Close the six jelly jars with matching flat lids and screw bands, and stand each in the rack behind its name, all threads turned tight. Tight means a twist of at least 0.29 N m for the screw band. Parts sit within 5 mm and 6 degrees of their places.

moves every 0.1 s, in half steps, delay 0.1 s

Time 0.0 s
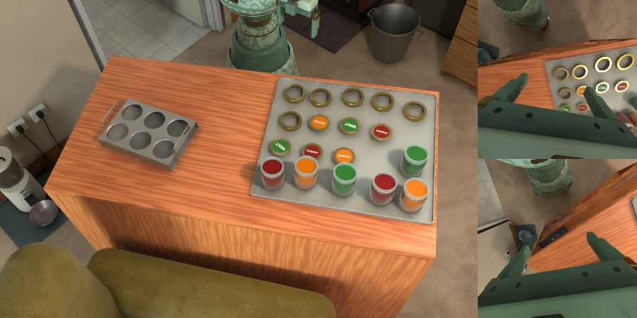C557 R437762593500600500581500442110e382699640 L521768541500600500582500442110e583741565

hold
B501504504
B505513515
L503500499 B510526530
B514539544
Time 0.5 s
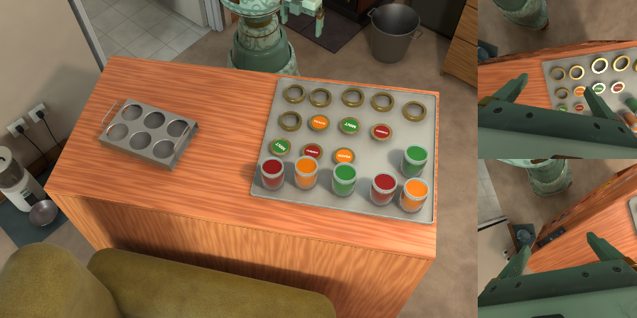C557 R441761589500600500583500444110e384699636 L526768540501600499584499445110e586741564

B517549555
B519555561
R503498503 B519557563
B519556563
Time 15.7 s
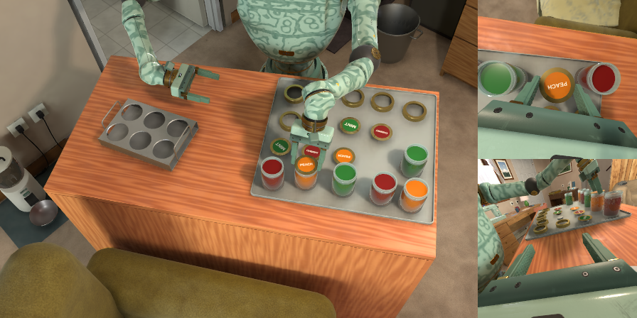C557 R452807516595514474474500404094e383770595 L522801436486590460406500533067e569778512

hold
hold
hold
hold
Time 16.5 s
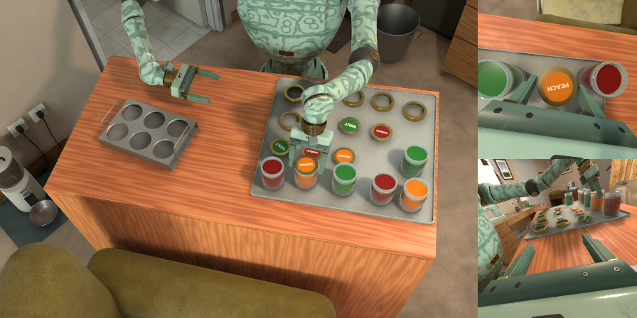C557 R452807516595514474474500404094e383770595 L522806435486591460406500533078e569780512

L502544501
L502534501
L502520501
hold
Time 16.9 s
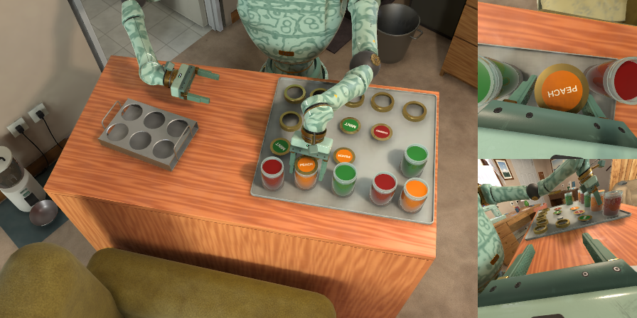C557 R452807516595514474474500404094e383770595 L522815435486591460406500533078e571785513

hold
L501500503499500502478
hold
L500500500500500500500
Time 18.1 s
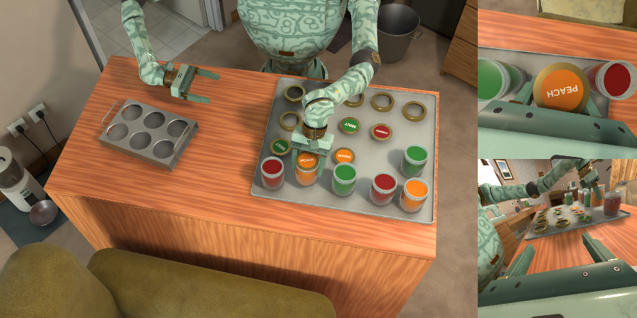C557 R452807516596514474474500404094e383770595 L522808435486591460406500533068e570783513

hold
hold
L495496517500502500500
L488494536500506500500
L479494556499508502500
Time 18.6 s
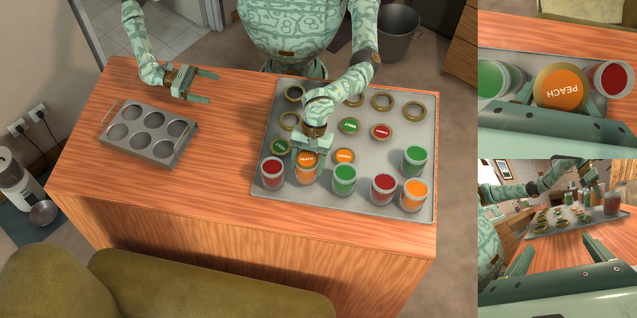C557 R452807516596514474474500404094e383770595 L522808436486591460406500534068e571783513

L470494572499510502500
L459494593500514500500
L450494607500516500500
L440496616500518500500
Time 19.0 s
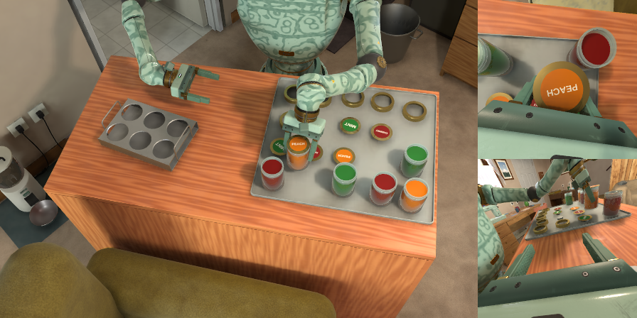C557 R452807516596514474474500404094e383770595 L515807451482590461409500541068e576789514

L436494616502520501500
L428494614502520501500
L423496610502518501500
L417496608500518500500
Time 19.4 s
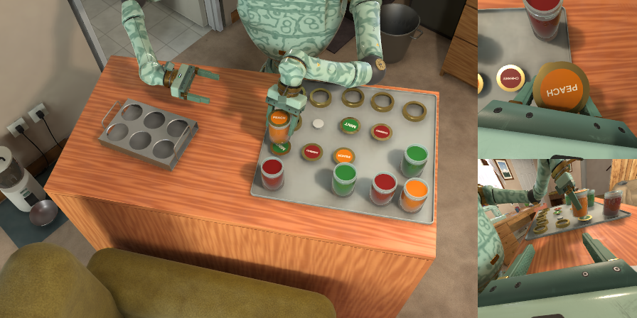C557 R452807516596514474474500403094e383770595 L502808476477590464415500553068e575792515

L413496604500520500500
L416500596500518500500
L421504590502516501500e433506512
L430514579501516503500e440516517
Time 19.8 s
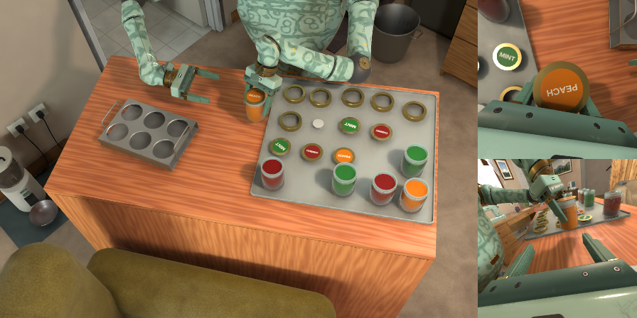C557 R452807516596514474474500404094e383770595 L484808498473591467423501564068e564790515

L446522563499512502500
L467526540499508502500
L485528520
L497524507
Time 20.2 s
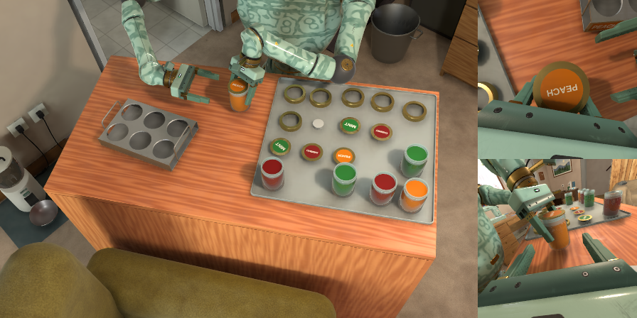C557 R452807516596514474474500404094e383770595 L472813511470590470429500571068e553794519

L501514503500500500500
L501504503
L499502502500500500518
hold
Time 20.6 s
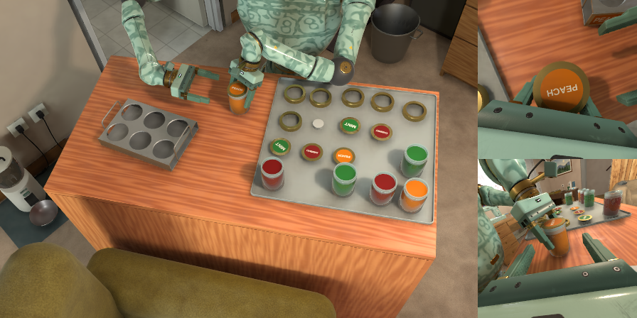C557 R452807516596514474474500404094e383771595 L471818512470591470430500571068e553797520

hold
hold
hold
hold
L502480501
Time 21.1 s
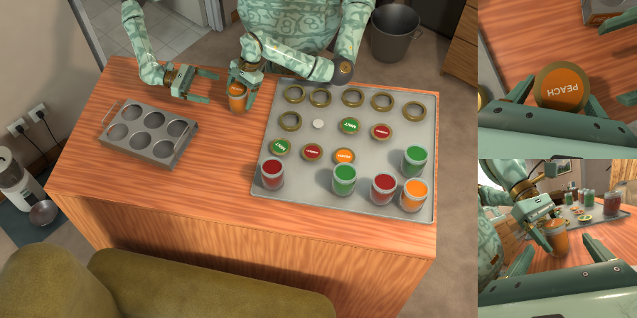C557 R452807516595514474474500404094e383771595 L471818512470591470430500571086e553797520

L502458501
R502498501 L500434500
L503418499502496501500
L511414496509480504500e498426486
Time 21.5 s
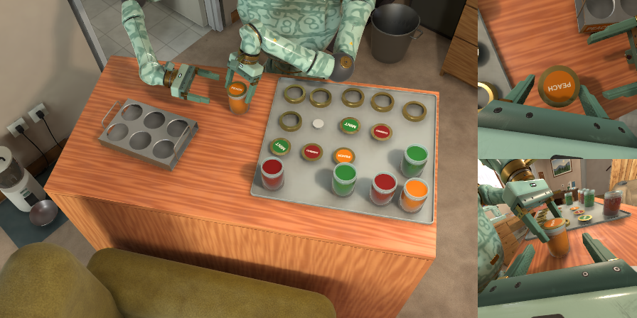C557 R452807516596514474474500404094e383771595 L471807512470591470429499571086e552790518

L521426492516458507500e508426486
L532460486526432511500e524438486
L542494484533414515500e537458486
L546514481533406515500e542470488
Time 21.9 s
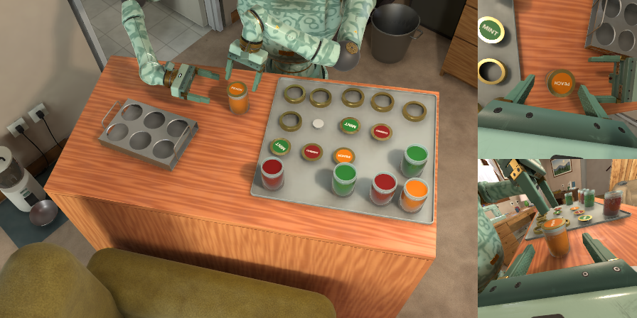C557 R452807516596514474474500404094e383770595 L476795509474593473408485537086e555775515

R502500501 L545522483531404514503e542474490
R509502500 L545524483530402511500e543476493
R519508497 L547526483530402511500e537478495
R524510495 L546524481526402509500e537478496
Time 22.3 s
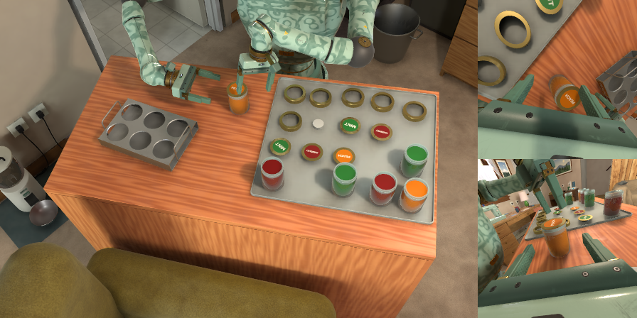C557 R453808516596514474474500403094e383771595 L486800505482596479411475463089e564770512

R525512493 L545524483525400507500e536478498
R522510494 L544524484524400506500e533478499
R519508497 L545524483522400505500e533478499
R512504499 L545524483521402503500e530480500
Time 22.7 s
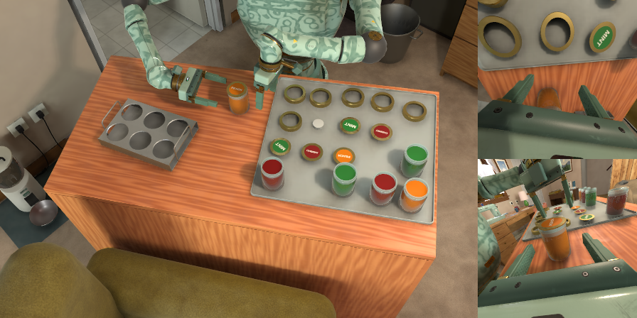C557 R458810514596514474474500403094e384772591 L496806501489598486464483408089e572765512

L545522483519400502503
L544522484516400498500
L544524484516402498500
L540520485514410498500
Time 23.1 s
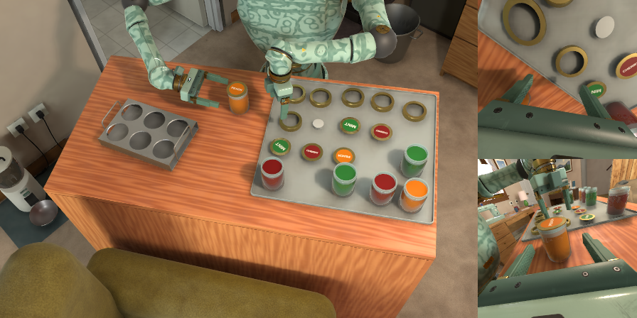C557 R459811514596514474474500404094e384772591 L506811497496600494538496408092e578760512

L536518488511420496500
L526512492506442496500
L518508495503464497500
L507504499503482499500
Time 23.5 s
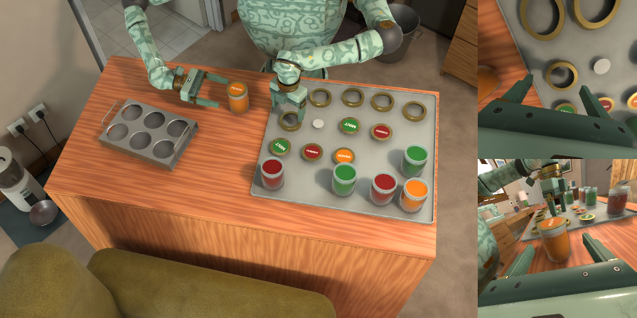C557 R459811514596514474474500404094e384772591 L513815495499600499580500440092e582757513

L502500501
hold
hold
L503516497
L507536494
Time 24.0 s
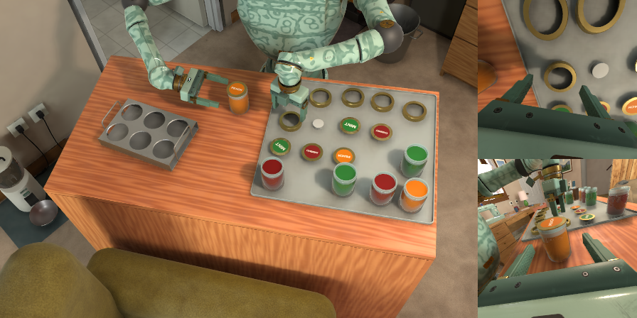C557 R459811514596514474474500404094e384772591 L513815495500600500583500444092e582756513

L506544496
L503538499
L502522501
L501508503500500500473
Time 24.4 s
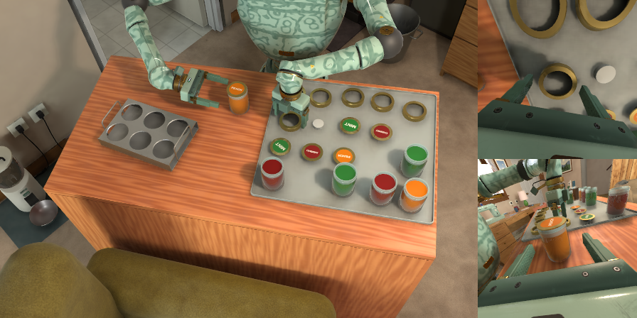C557 R459811514595514474474500404094e384772591 L514824493500600500582500443092e583762512

L499500502
hold
hold
R504500502 L500496500
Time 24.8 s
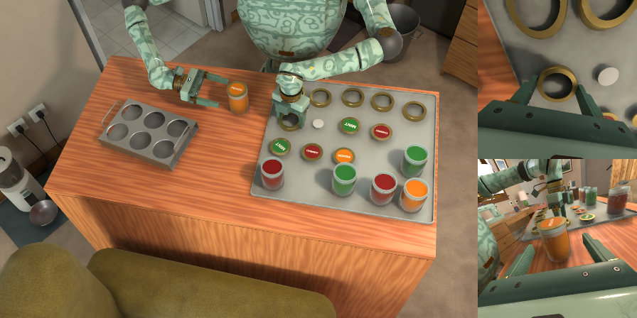C557 R459811514596514474474500404094e384772591 L514825494500600500582500443074e583762512

R518508499 L500482500
R534516498498500499496 L499464502500498500500
R546520494e512512473 L494444504500492500500
R552522492500500500496e515510465 L485426509500486500500
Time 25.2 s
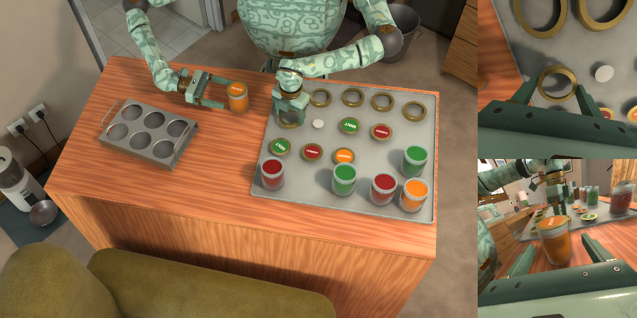C557 R464813514596514474474500403090e385774589 L514820494500600500583500445074e583760512

R545516492 L469420517501470498500
R532512492 L451424522501452498500
R517504497 L431436533500434500500
R506500501500500500470 L417452540500420500500
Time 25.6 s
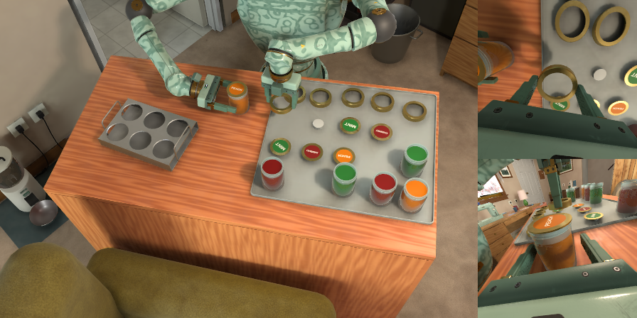C557 R473817512596514474474500403086e388776582 L505803497500600500596500470074e576747515

L408470545500410500500
L405482546500408500500
L411492544500410500500
L417498540499416502500
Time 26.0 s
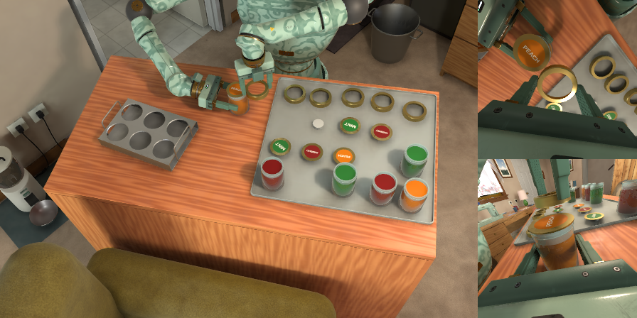C557 R474817512596514474474500403067e388776582 L485797507501600500593499537074e557736522

L431498533499430502500
L445498526499446502500e449508521
L463500519500462500500e467516510
L477500512500476500500e478506510
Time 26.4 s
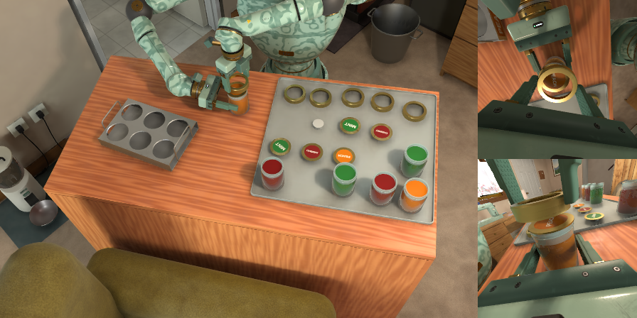C557 R474817512596514474474500403067e388776582 L471797513500600500565500576074e541734530

hold
hold
L502500501502500501500
hold
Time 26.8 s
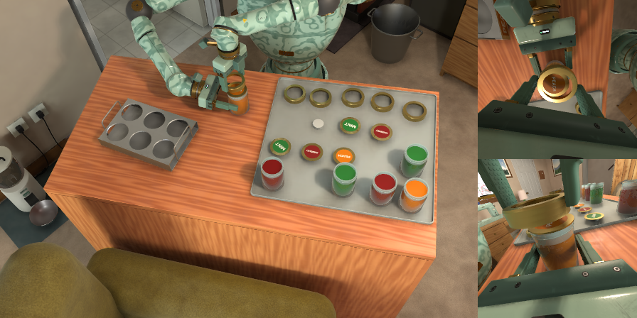C557 R474817512596514474474500403067e388776582 L469797514500600500559500581074e538734531

hold
L508506492
L514514482498500499500
L511520485
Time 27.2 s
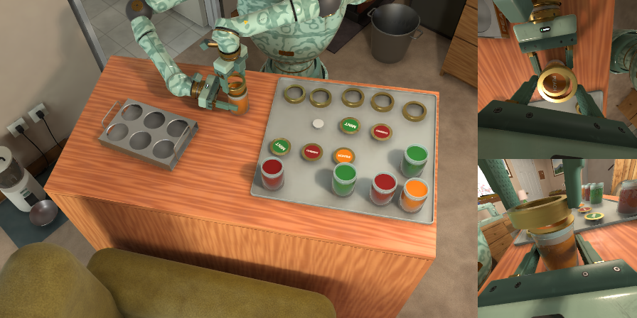C557 R473817512596514474474500403067e388776582 L470798513500600500559500581074e539735531

L505520493
L503522499
L502518501499504502500
L502510501499526502500
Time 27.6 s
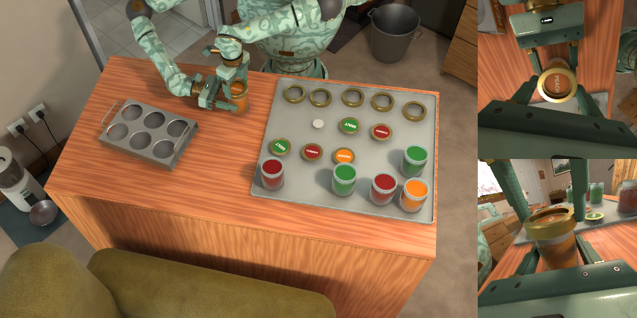C557 R473817512596514474474500403067e388776582 L471803511500600500559500580074e540737529

L502504501500554500500
R500500500500498500500 L501504498500580500500
L503504499500598500500
R502500501500498500500 L503504497500606500500
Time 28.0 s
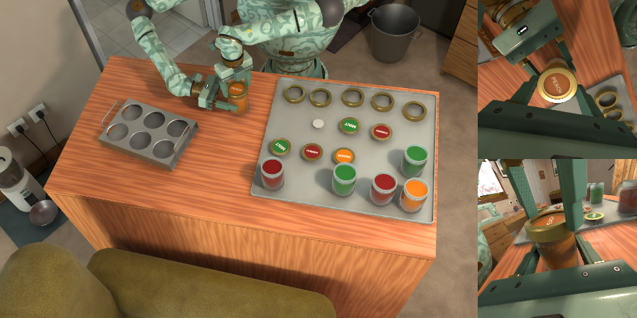C557 R473817512596514475475500403068e388776582 L471803511500600500589500545074e541741526

R501500503500496500500 L503504497500608500500
L503504497499608502500
L502504496499608502500
R501500503500496500500 L502504495499606502500
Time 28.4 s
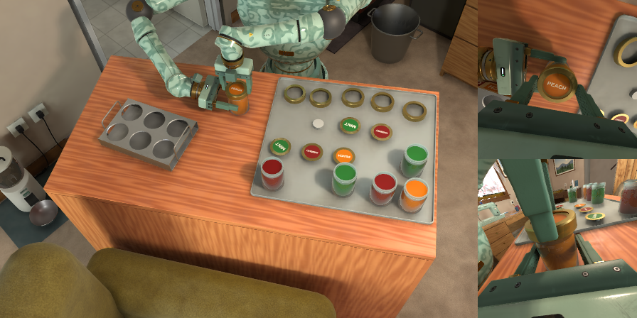C557 R474816512596514476476500403068e388776581 L472804511500600500594500467074e542748522

L502504495499606502500
R501500503499496502500 L502504495499608502500
R501500503499496502500 L502504496499608502500
L500504496497608501500
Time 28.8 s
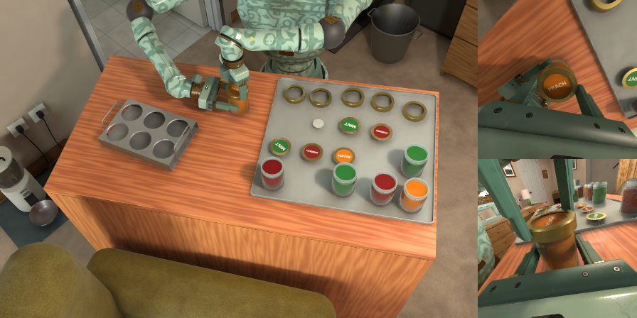C557 R473816512597514478478500402067e389776581 L472804511500600500542500409074e543756520

R500500504500496500500 L500504496498608499500
L500504496500606500500
R503500503499496502500 L502504496499608502500
R503500503499496502500 L502504496499608502500
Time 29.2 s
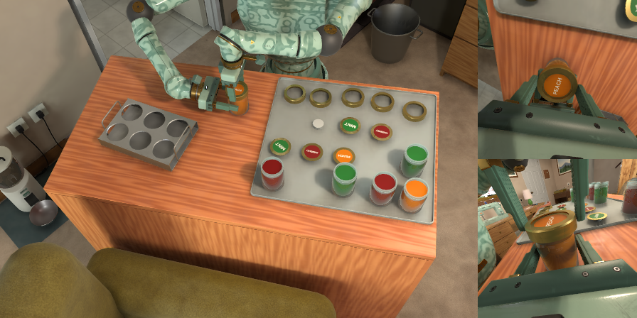C557 R473816511597513480479500402067e389776580 L471804511500600500463500407074e541763520

R503500503499496502500 L502504496499608502500
R502500505499496502500 L501504498497606501500
R502500505499496502500 L501504498497608501500e489524504
R503500503500496500500 L499504497497608501500e492512503
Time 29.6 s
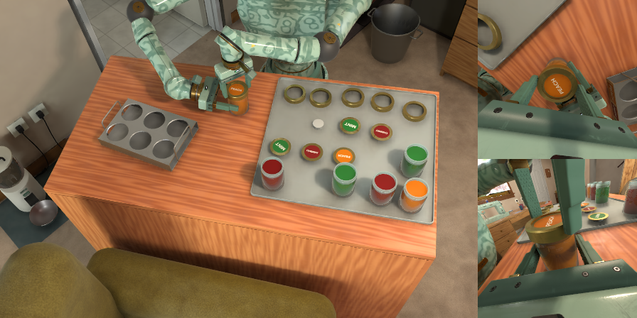C557 R473816512597514481481500402068e389776579 L471804511500600500407500462074e540770520

R503500503500494500500 L501504498499608502500e500506500
L500504500499608502500e500506500
L500504500498608504500e501504498
R502500505500496500500 L501504503498608504500e501510498
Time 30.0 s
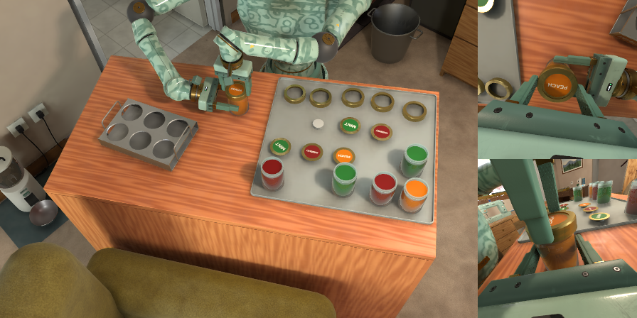C557 R473817511598514483483500401067e390776579 L471804511501600500409501541074e539771521

L501502503501608503500e503508499
R502500505500494500500 L502502501501608503500e501504498
L501502503501608503500e503506499
R502500505500496500500 L504502502501608503500e503502497
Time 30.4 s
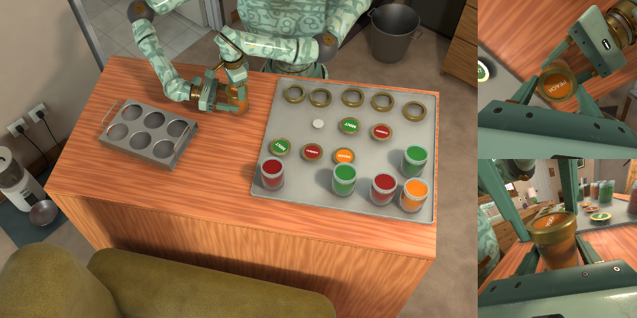C557 R473816512598514485485500401067e390776578 L471804511500600499467501594074e539772521

R502500505500496500500 L504502502502604501500
L504502502502590501500
R501500503500496500500 L504502502500572500500
L504502502501554498500
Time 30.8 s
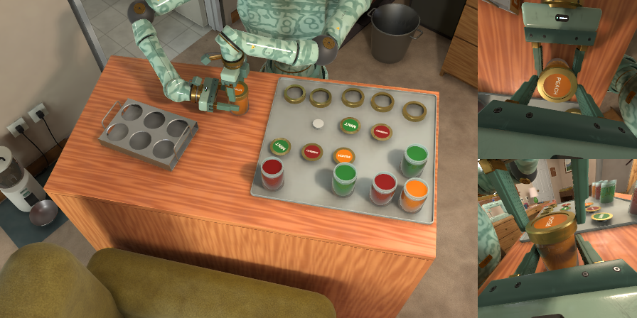C557 R473816512598513486486500401067e390775577 L471804511499600499536501593074e539774521

R501500503 L504502500501538498500
L504502500501522498500
hold
hold
